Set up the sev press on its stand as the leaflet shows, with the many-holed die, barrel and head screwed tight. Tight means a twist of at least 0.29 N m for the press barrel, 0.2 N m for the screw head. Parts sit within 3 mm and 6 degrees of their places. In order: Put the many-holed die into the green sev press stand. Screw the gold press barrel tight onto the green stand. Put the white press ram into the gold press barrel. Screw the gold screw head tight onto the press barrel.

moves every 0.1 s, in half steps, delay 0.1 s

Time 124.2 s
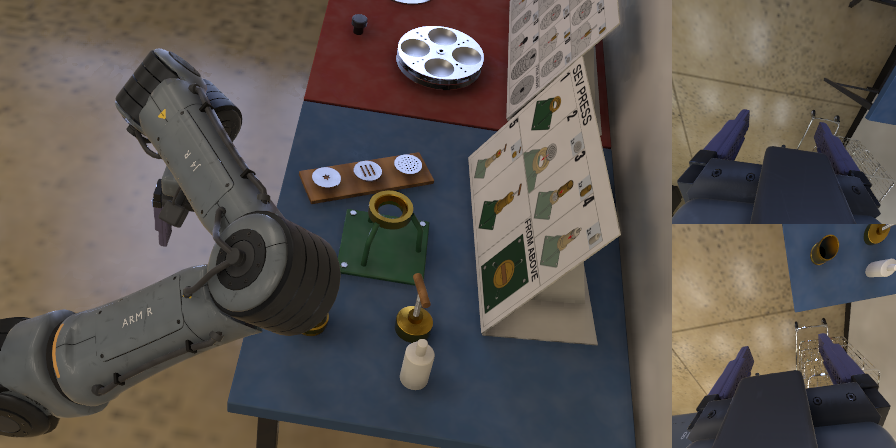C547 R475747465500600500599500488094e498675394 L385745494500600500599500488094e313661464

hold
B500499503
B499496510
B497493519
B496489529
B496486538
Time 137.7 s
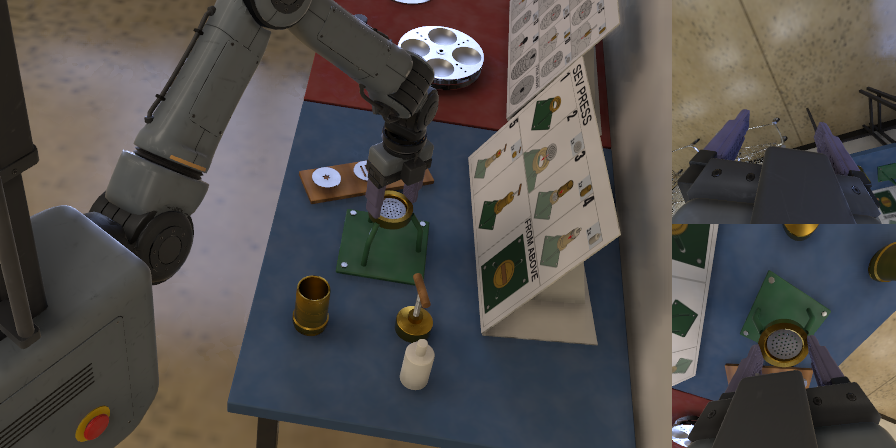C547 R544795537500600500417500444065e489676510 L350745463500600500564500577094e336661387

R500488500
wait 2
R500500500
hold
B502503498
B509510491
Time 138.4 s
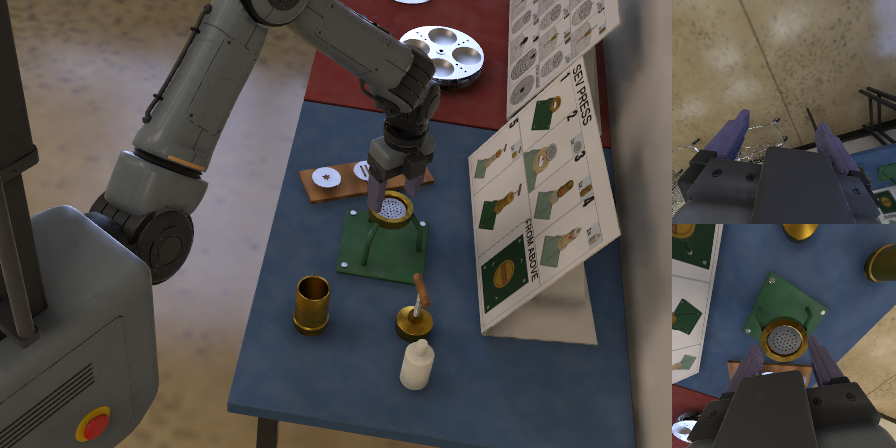C547 R545792537500600500417500444065e488675509 L350745463500600500564500577094e336661387

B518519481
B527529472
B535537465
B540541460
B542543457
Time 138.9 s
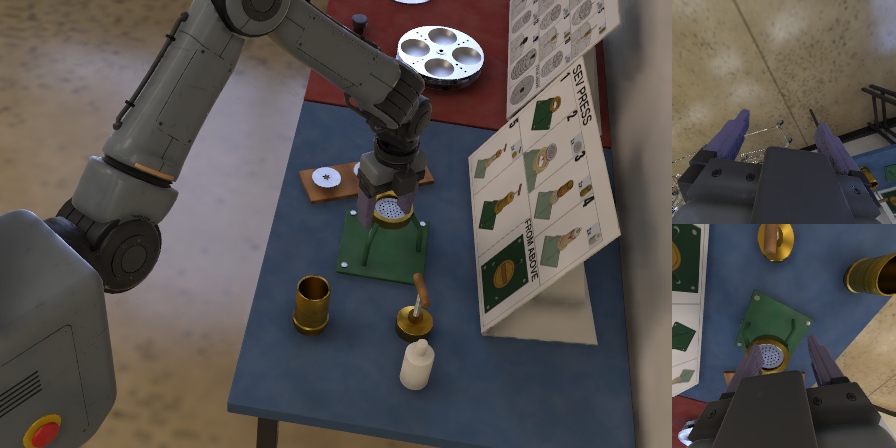C547 R539792525500600500413500451065e481675502 L340745467500600500570500572094e320661392

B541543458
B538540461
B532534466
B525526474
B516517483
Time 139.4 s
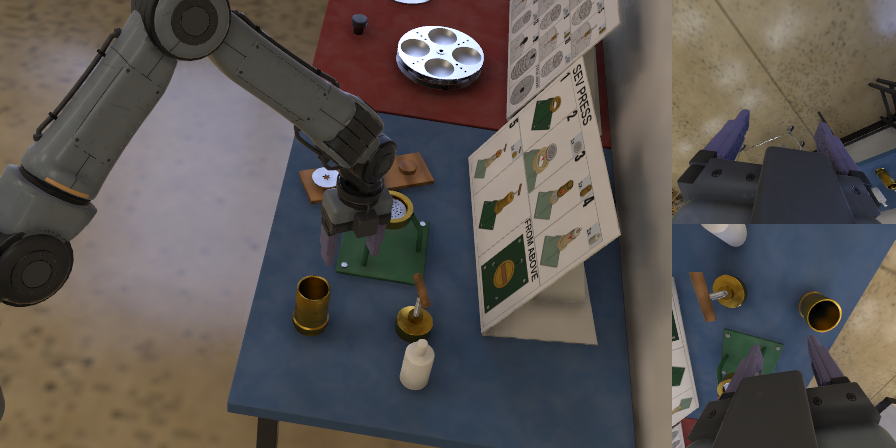C547 R526793504500600500406500465065e465675490 L320745476500600500580500560094e289661406

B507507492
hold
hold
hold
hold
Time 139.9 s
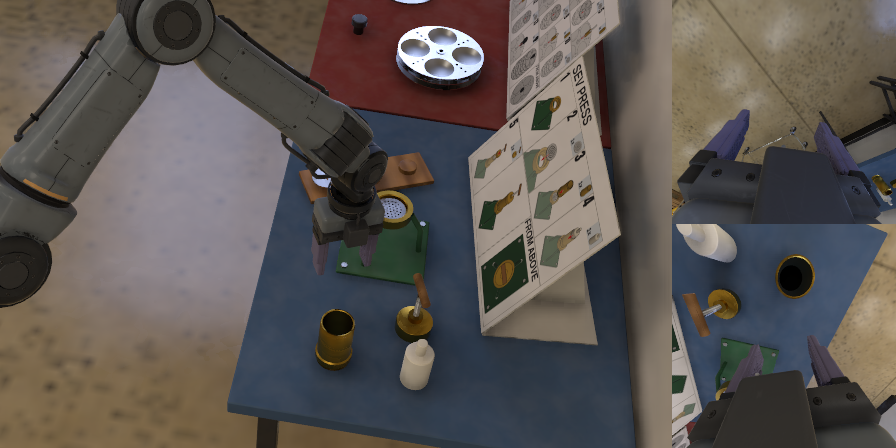C547 R524792500500600500405500468065e462675488 L317745479500600500582500558094e283661409

hold
hold
R502492487500480500505
R502484471500458500500
R504480450500442500500
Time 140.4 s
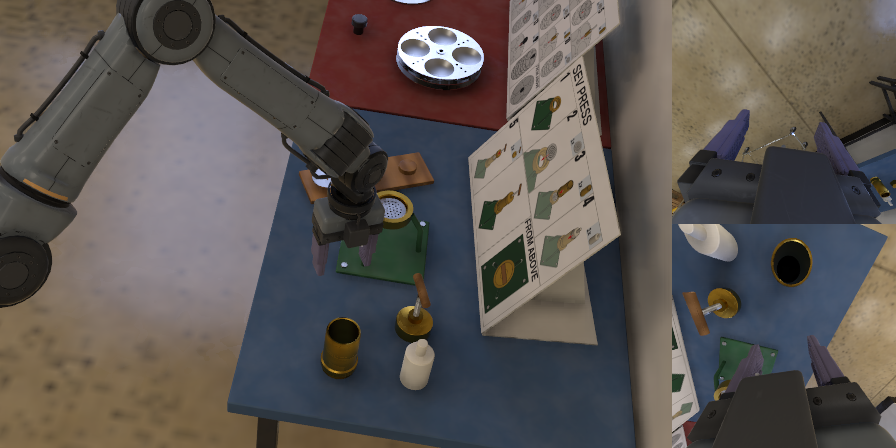C547 R524792499500600500407500462065e461675488 L317745479500600500582500558094e283661409

R505484437500434500500
R506490428500430500500
R506496425499432502500
R505506434499440502500
R503516447500452500500
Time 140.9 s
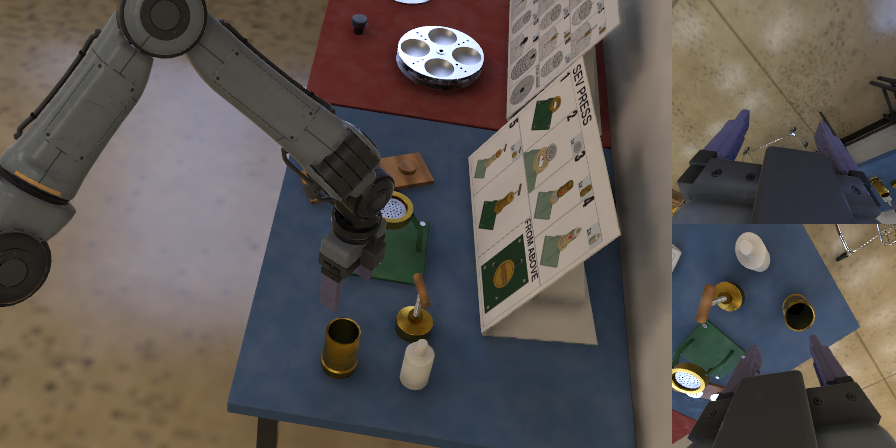C547 R525788482500600500446500416070e461676490 L317745479500600500582500558094e283661409

R503522466500472500500
R502522482
R500516493
hold
hold
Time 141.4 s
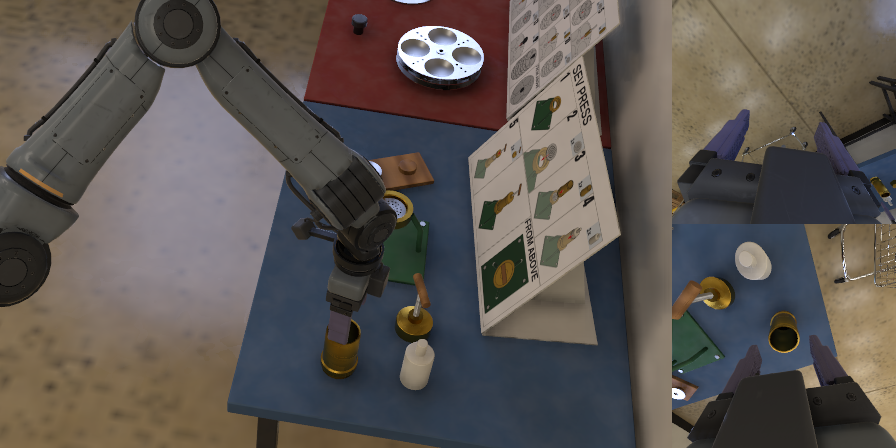C547 R526793474500600500467500406070e465680491 L317745479500600500582500558094e283661409

hold
R499520502
R496540502
R497556501
R500560500
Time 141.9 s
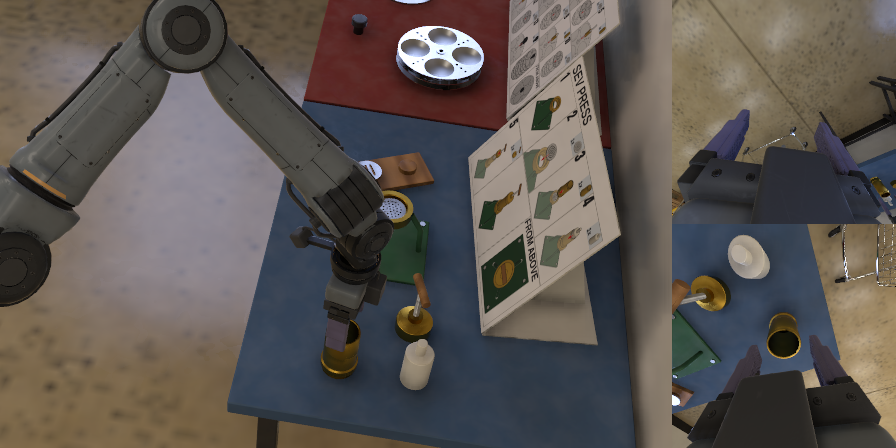C547 R525799474500600500466500406070e466682491 L317745479500600500582500558094e283661409

R500550500
R500534500
R500522500
R500514500
R500506500
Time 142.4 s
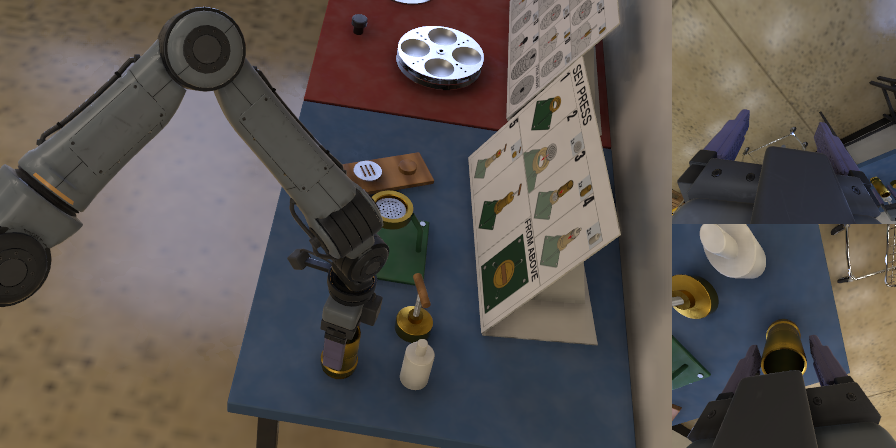C547 R525810474500600500466500406070e471689492 L317745479500600500582500558094e283661409

R500502500
hold
hold
R500500500500498500460
R500500500500498500460
R500500500500500500460
